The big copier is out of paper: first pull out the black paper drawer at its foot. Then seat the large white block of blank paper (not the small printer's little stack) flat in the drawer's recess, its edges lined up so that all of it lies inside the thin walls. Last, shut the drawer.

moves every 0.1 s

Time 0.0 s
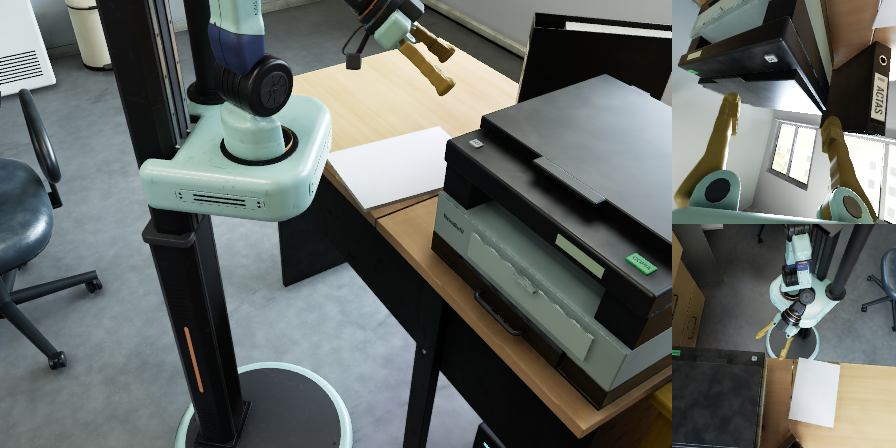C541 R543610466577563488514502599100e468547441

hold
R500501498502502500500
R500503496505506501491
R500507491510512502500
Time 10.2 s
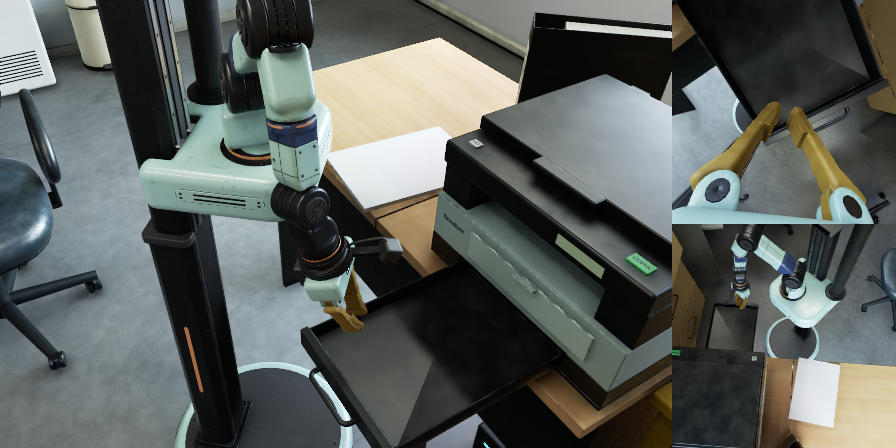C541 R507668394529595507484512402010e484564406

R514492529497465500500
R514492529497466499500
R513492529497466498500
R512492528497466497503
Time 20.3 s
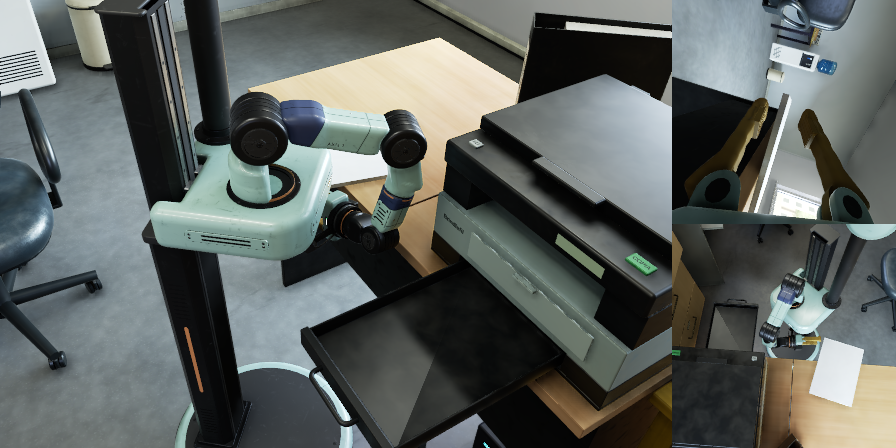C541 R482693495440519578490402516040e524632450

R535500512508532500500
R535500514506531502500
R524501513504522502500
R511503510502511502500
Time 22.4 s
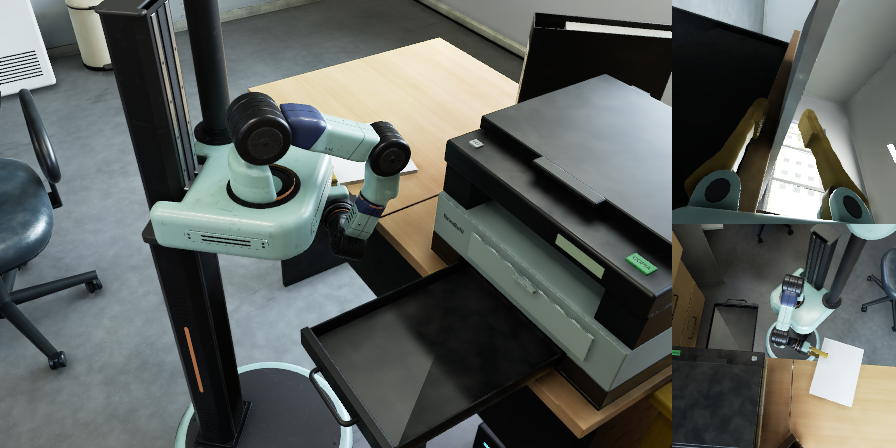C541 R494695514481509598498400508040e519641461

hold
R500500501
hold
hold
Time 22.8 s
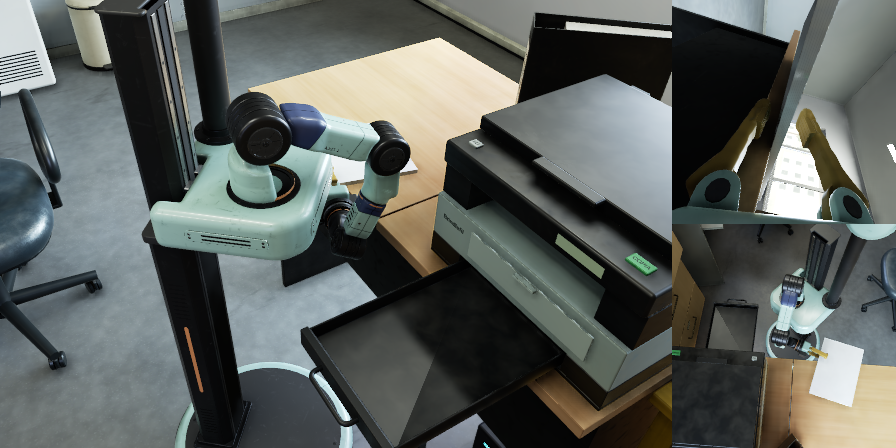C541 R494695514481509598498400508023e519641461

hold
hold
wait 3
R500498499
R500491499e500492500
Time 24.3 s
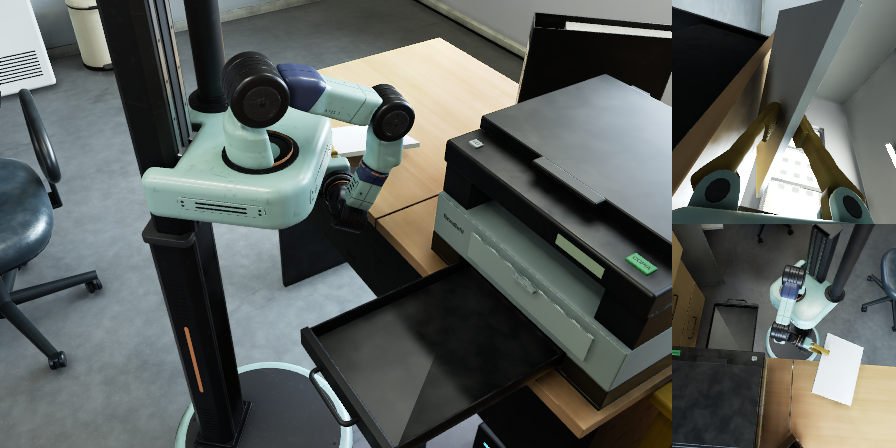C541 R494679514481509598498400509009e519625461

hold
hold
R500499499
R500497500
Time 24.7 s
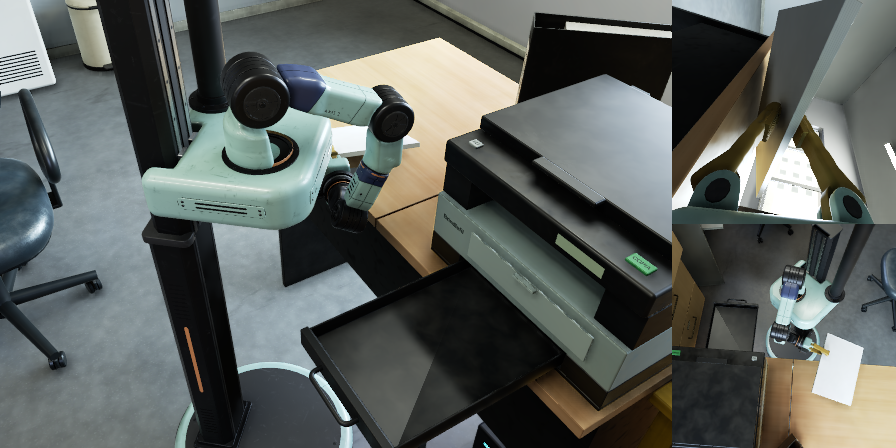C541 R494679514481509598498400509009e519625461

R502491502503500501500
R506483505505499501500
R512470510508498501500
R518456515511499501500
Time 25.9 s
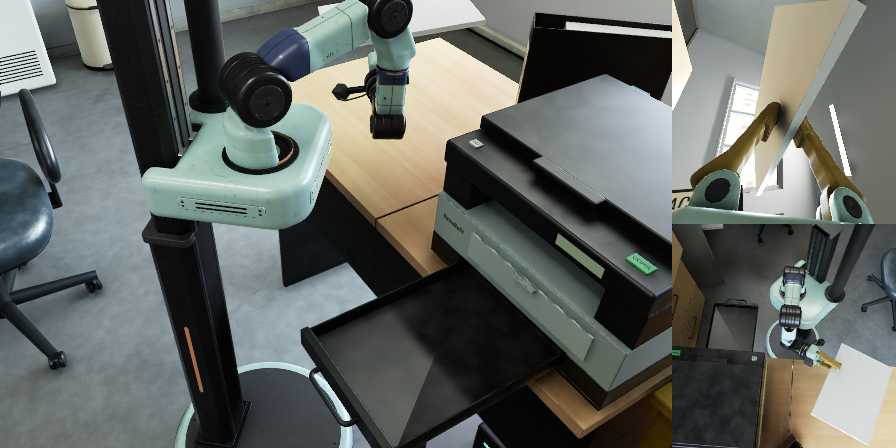C541 R522618529502472596485405473010e515586469

R541460488508526498500
R542471482506527503500
R541481476505528506500
R539487471504528506500
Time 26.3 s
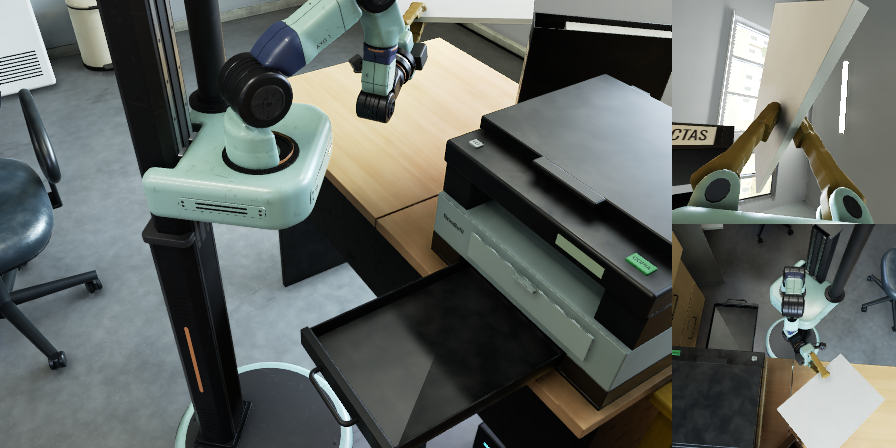C541 R539608521542469585480405476010e510576468

R536491466503528505500
R534493462502529503500
R531496458501529502500
R528497456501528502500
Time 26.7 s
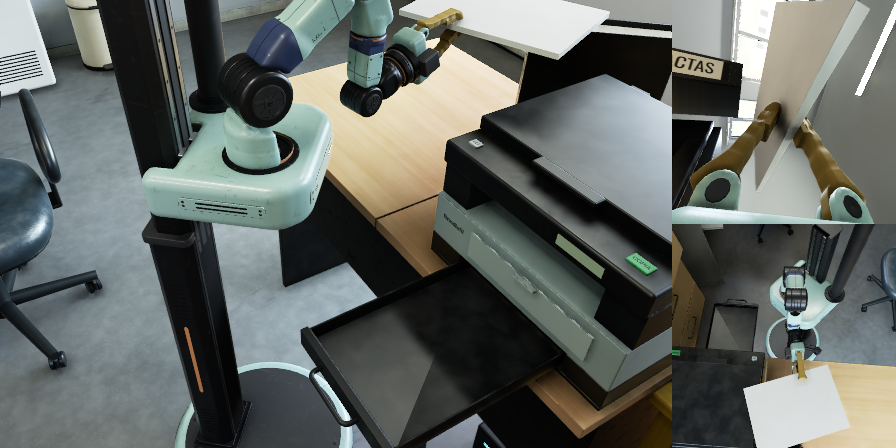C541 R553606504575472560478404484010e507571467

R525498453501529501500
R521499450500529500500
R516500448500529499500
R512500446500529499500
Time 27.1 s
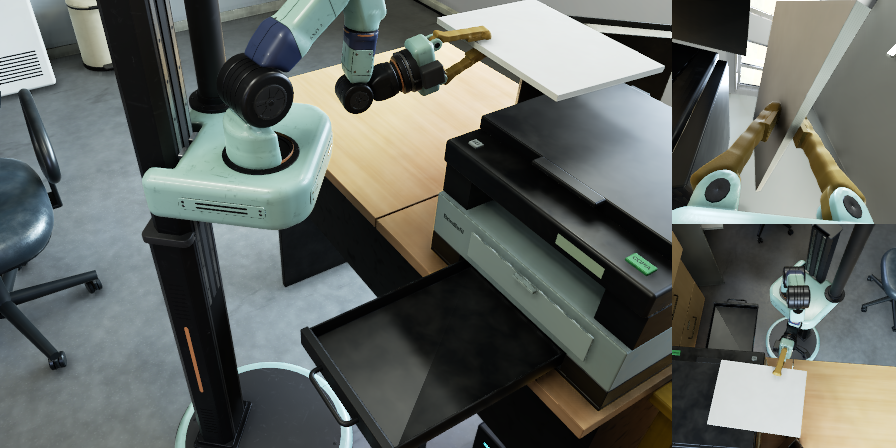C541 R561605483594474523475403494010e504570468

R506501445499529499500
R502502444499529499500
R497503444500529499500
R492505444500530500500
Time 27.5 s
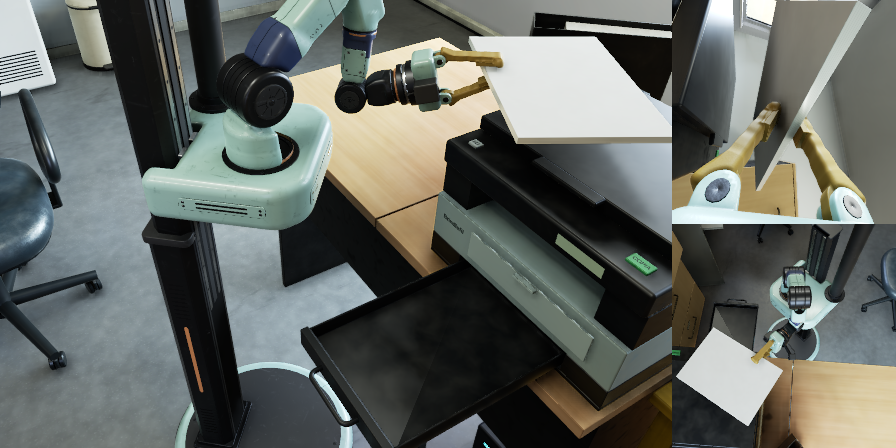C541 R562607460595475482476403505010e504570469

R487507444500530500500
R482508446500529500500
R477510448500529499500
R473514450500529500500
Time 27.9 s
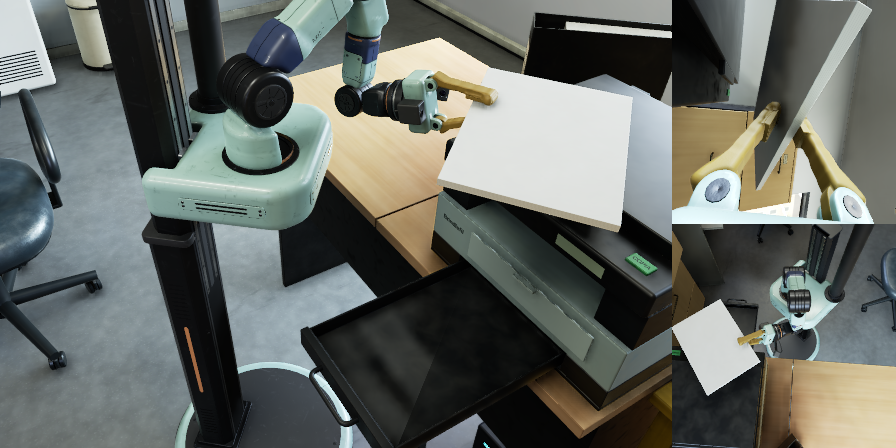C541 R554611437579477443480403512010e506572470

R468517452501529500500
R464521455501529500500
R461527459502530499500
R459535464503529499500
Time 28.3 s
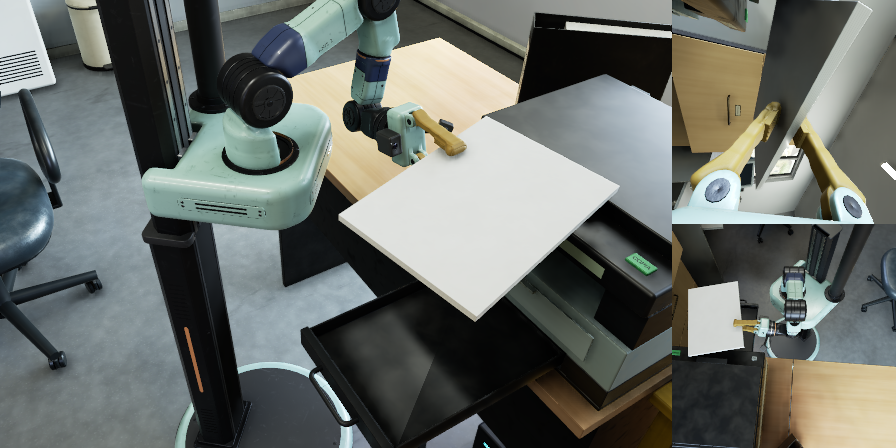C541 R539621419547480414486402515010e511580471

R462545472504525502500
R468555481503519507500
R480563493502510514500
R492566502501500520500
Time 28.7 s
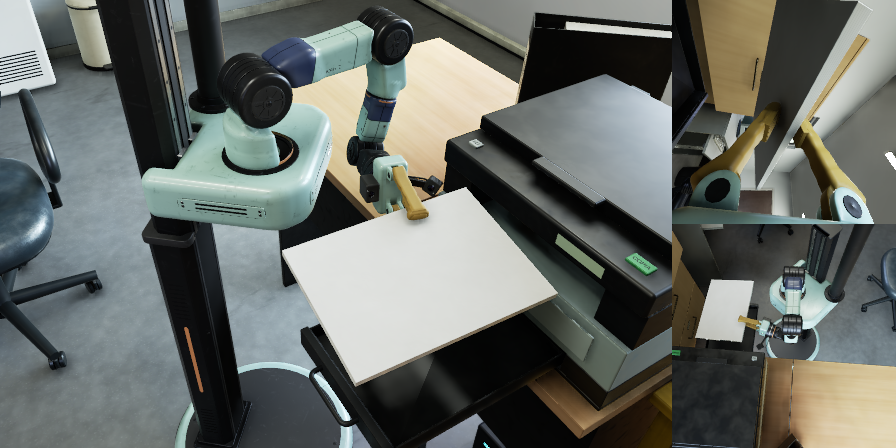C541 R528645413529489405503401512010e517598473

R500560508501493521500
R503549510500491519500
R503534508500492513500
R502519505499495508500
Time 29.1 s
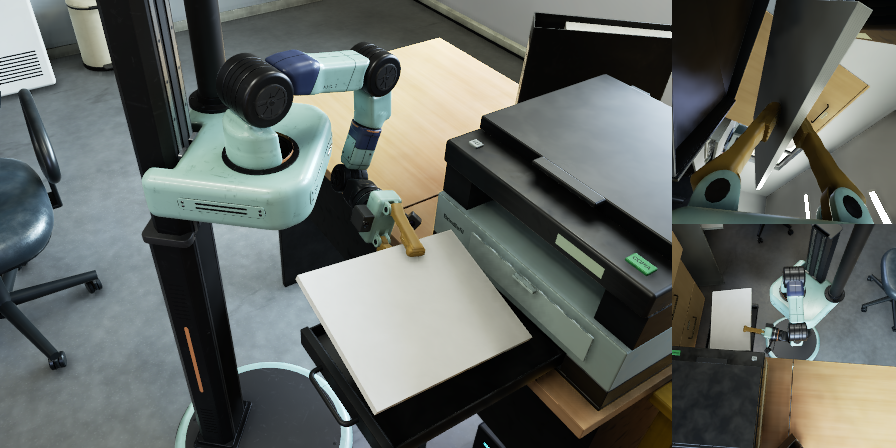C541 R529664417542499409524404513010e513614477

R501508502
hold
hold
R499498500
R499498500497500500500
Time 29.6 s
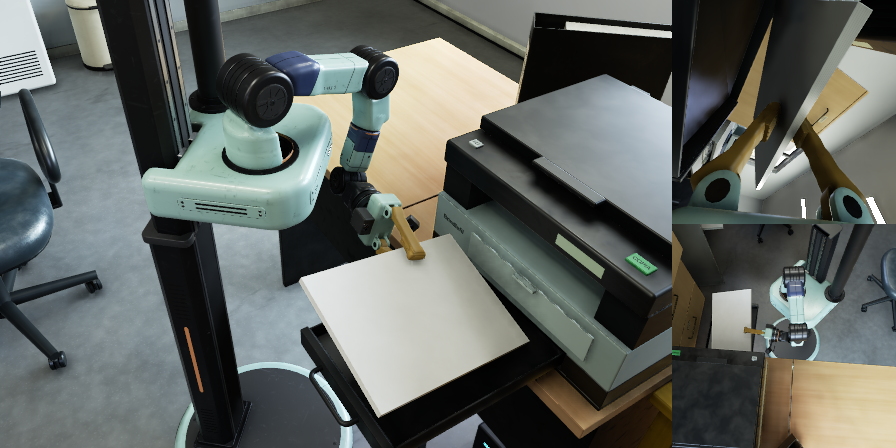C541 R529665417542499409526404513010e513615478

R499499499496499500500
R501500497496498500500
R503503496495496500500
R507507494493494500500
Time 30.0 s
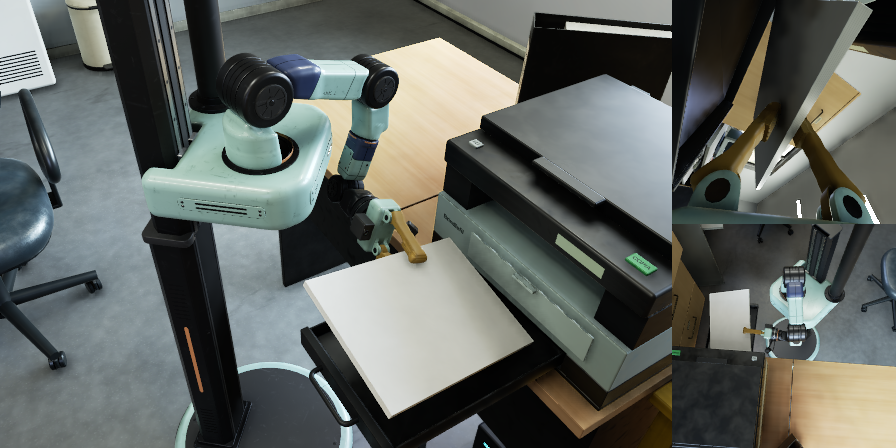C541 R531666416547494412525405519010e513619476

R509510493492492500500
R510511495493494500500
R511511498494496499500
R510509502496498499500
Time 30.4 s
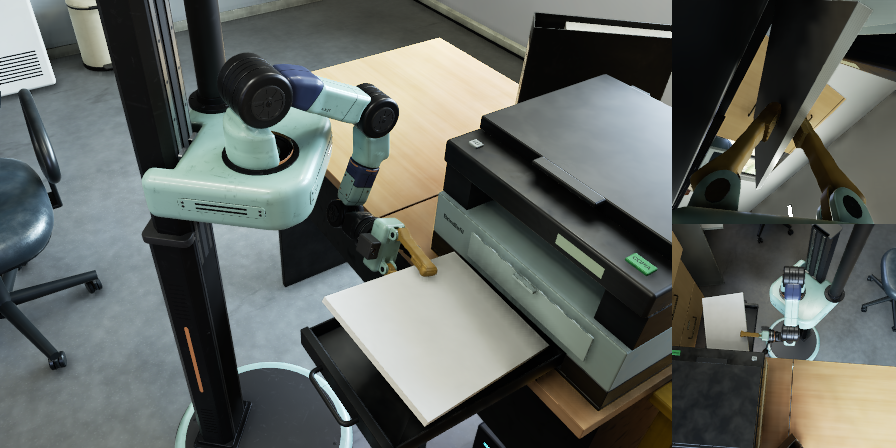C541 R535671414553487417523407529010e513629470

R509508504
R508508506
R507509506501500502500
R504509505506502505500
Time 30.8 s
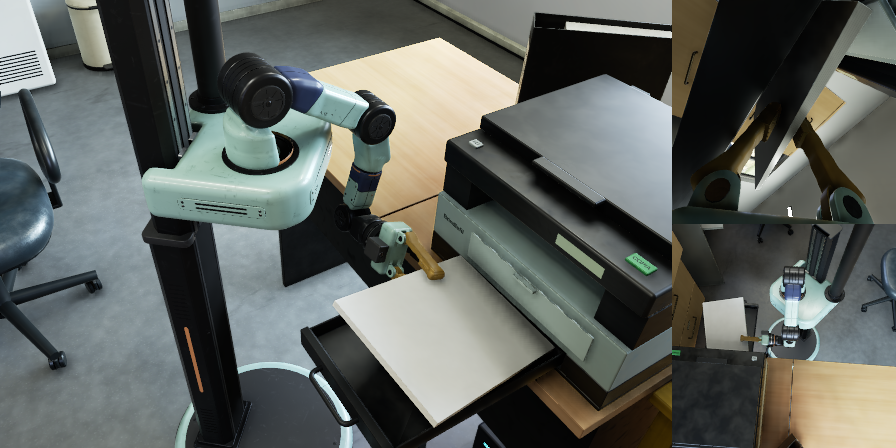C541 R539675417553490416524407527010e512631469

R502509503510503508500
R501509503511502510500
R500509502511502510500
R500507502512502509500
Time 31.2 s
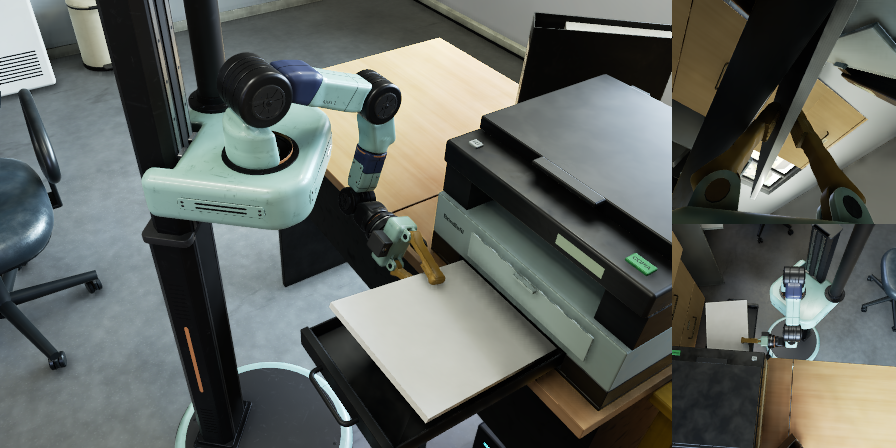C541 R539679418551511414536407510010e514624472

R499505501511502508500
R499504500508502507500
R499502500504501505500
R500501500
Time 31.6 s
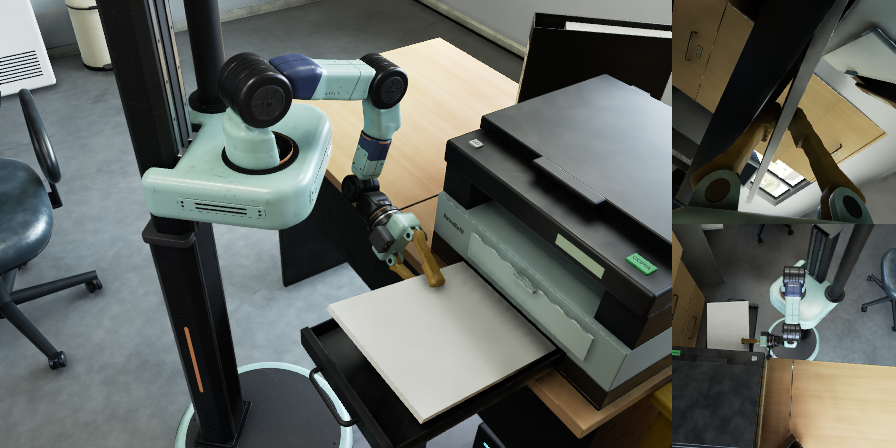C541 R539681419549523416541409499010e516617472

hold
hold
hold
R501499500500501502500
R502500501499502503500
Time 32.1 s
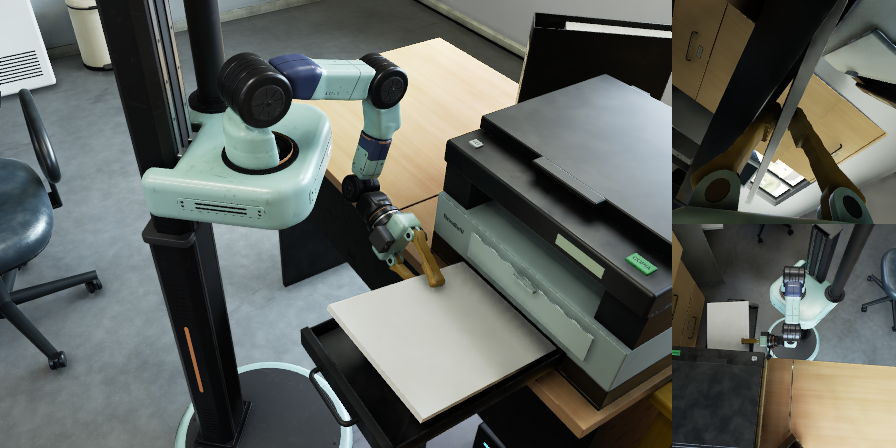C541 R539681419548523415542409499010e516616472

R504500502498503503500
R505500503499505503500
R506500504500505502500
R505500504501505501500
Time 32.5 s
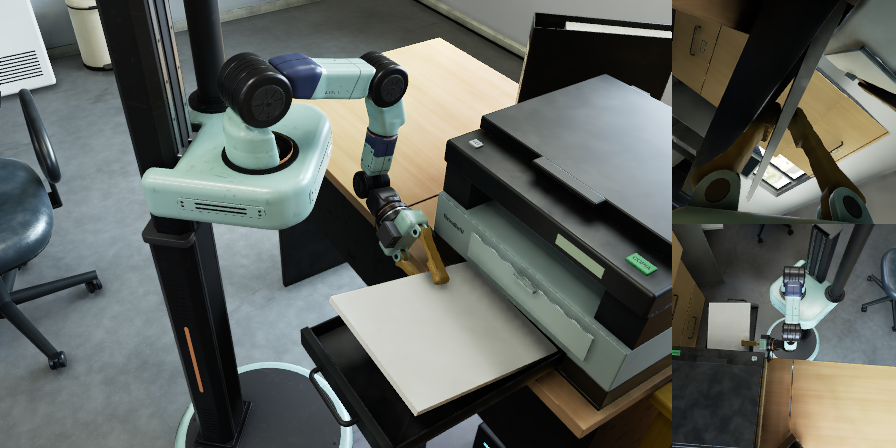C541 R541681420542523412543410497010e516616472

R503501502504505498500
R501502500507504496500
R500502498508503496500
R500502498509502496500
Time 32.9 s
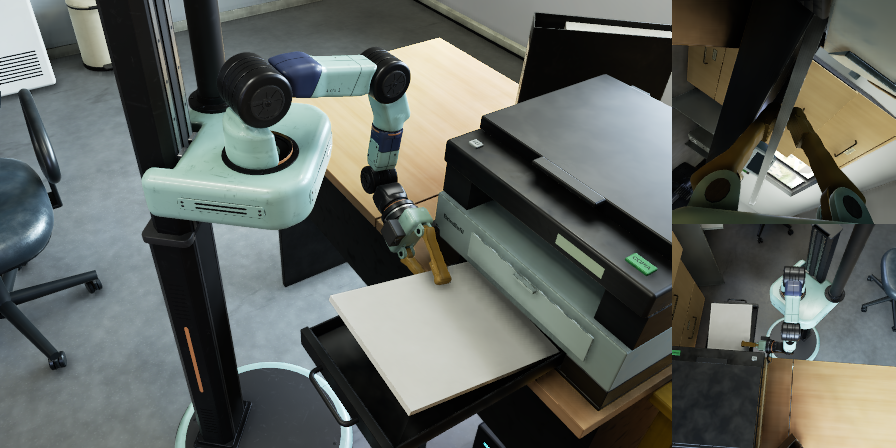C541 R541682421539529413537408486010e517614472

R500501498510502496500
R500501498512502496510
R500501498513502496506
R500500497513502496517
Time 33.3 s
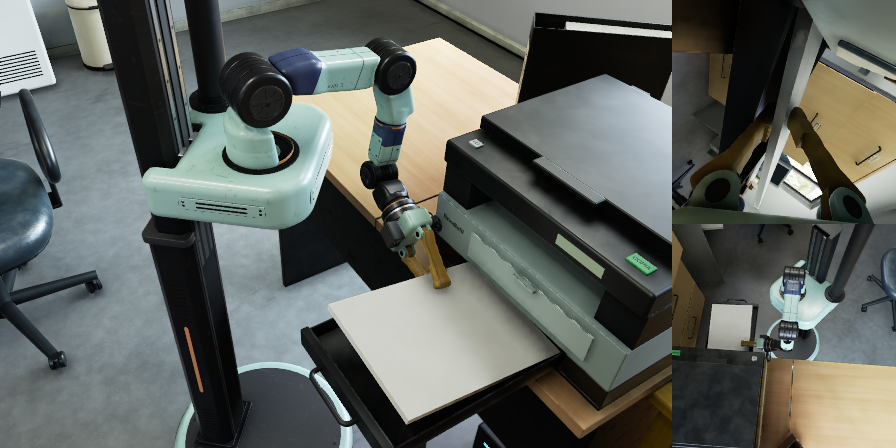C541 R541683420539539417532409472011e519609470

R500500496514502497500
R499501497514502499514
R499501498513501501500
R499501499513500502518
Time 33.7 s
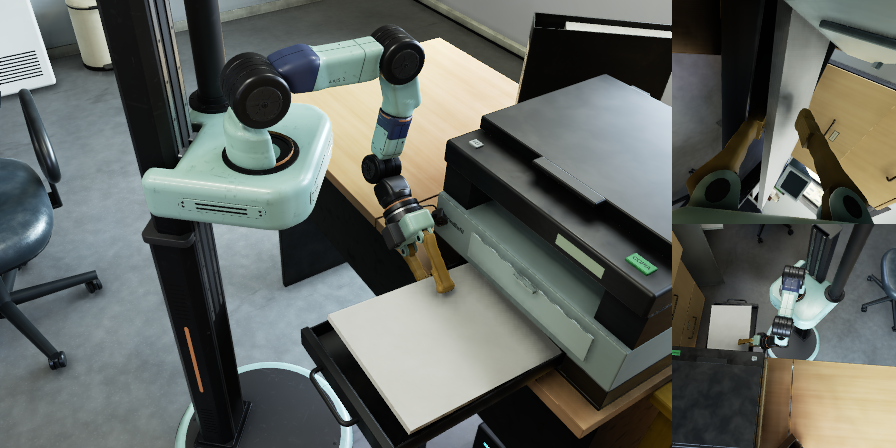C541 R541684419538553424530416455034e521601465

R498501500513500502500
R497501500512500503509
R498499500511499504500
R497499501511499504512
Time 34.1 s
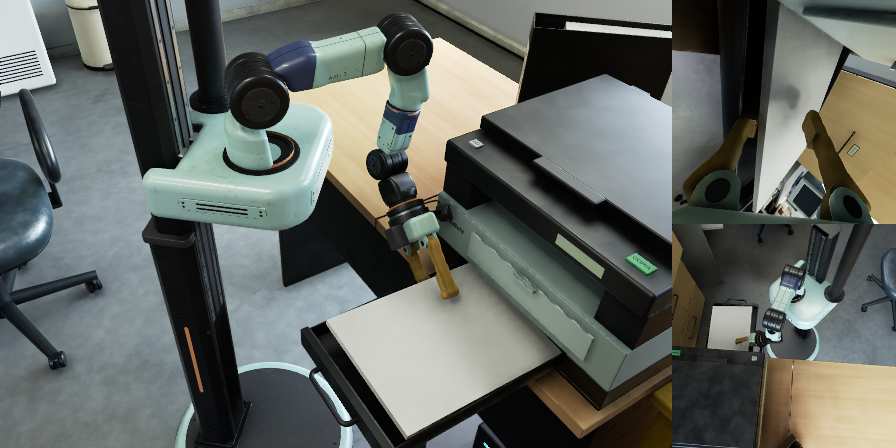C541 R541685418536567435534426442051e523594457

R497497500511498505500
R497497501511498506517
R498494500510499506500
R498494500510499507516
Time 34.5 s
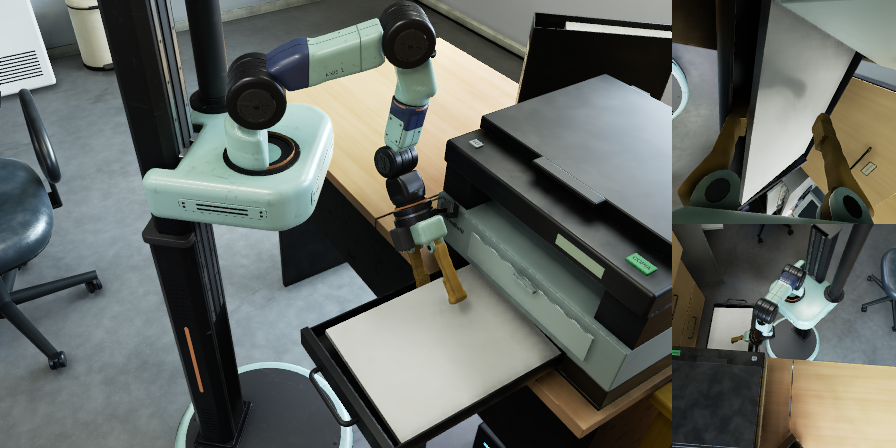C541 R542684417531579447540439432078e522586449

R500495499510500506500
R500500499511500507510
R501500498511500506500
R501501499510500506503
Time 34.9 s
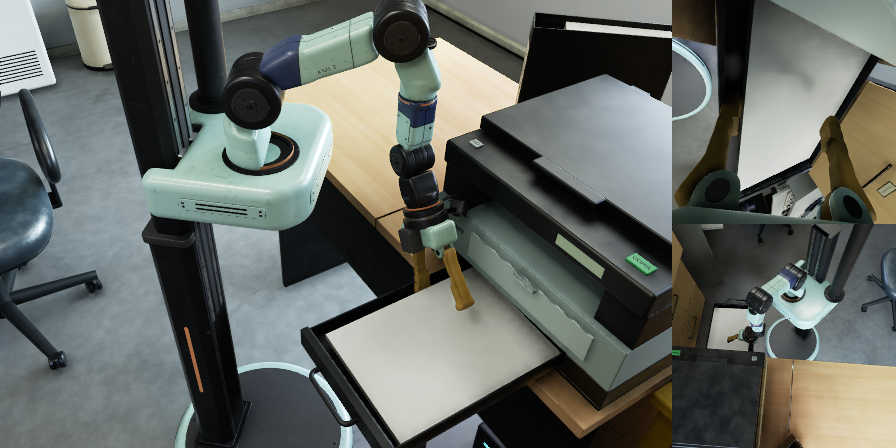C541 R542683416523588460545453424097e520581440

R501500499507499504500
R501501499504499502500
R501501500502500501500
hold
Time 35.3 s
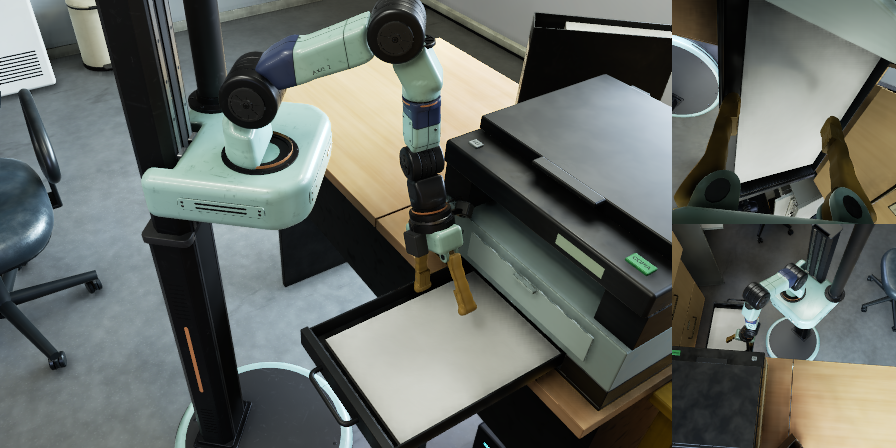C541 R543684415520592466547461421100e519580437

hold
hold
R500496500
R499491500
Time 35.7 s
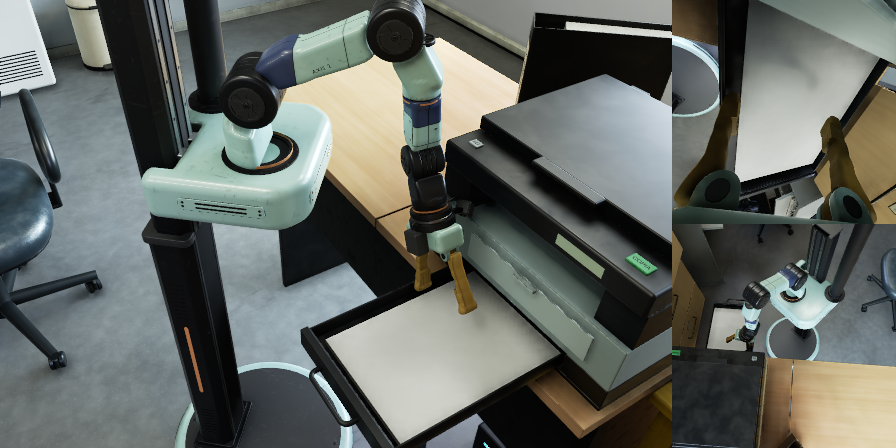C541 R543682416520592466547461421100e518579437

R499483501
R496477500500500500465
R486477485497497503500
R473481467495495507460
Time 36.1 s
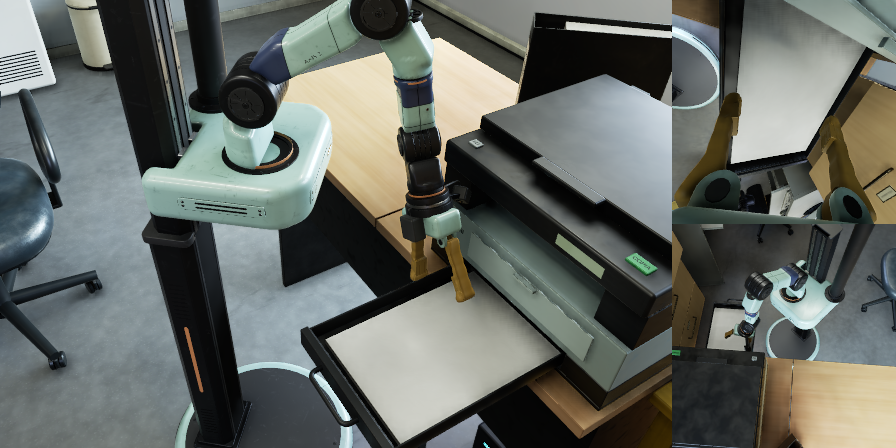C541 R539673412518592465550460423090e513572436

R463488456495494509460
R458494452495494509460
R454498452496495508461
R452499454497496507460
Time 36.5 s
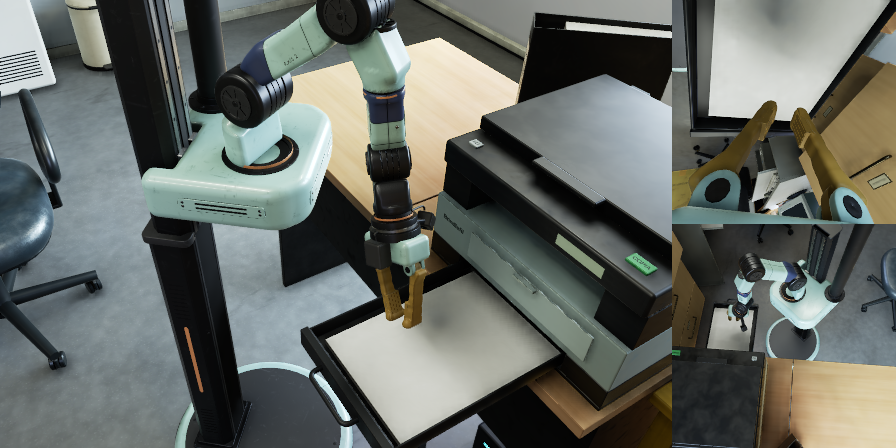C541 R521671392511592462561463430013e505568424

R450501456498498506480
R449503458498499505500
R448507460498501504500
R448513463498504502500
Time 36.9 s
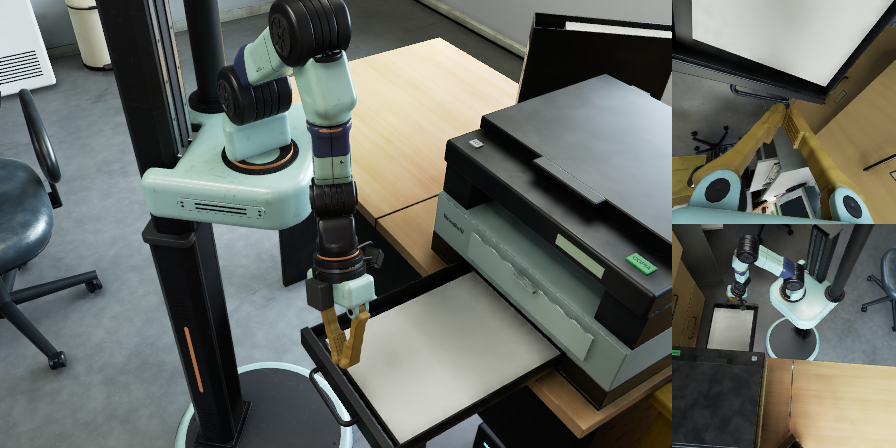C541 R500673375507592461563466431000e492568410

R456524471499509499500
R467533480500512496500
R483535491500509497500
R496532499
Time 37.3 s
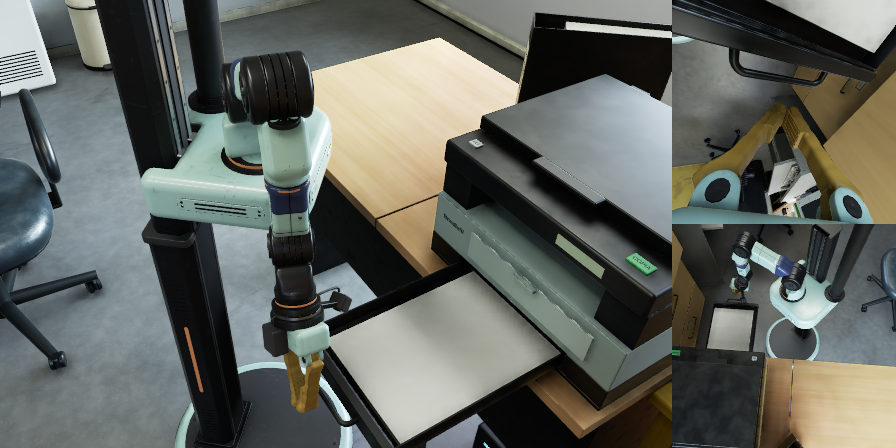C541 R489686367506592460553463423000e484579397

R501523501
R501513501
R501505501
hold
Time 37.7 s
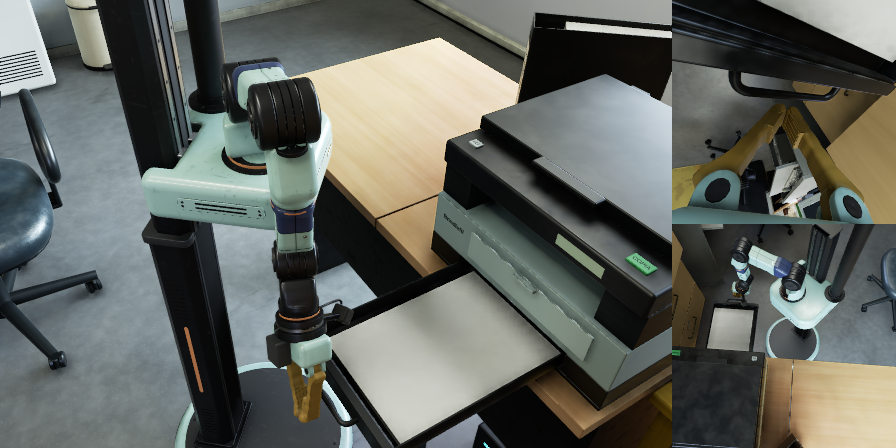C541 R489691368505591460553463423000e485586395

hold
hold
R502500501
R504500502
R509501505
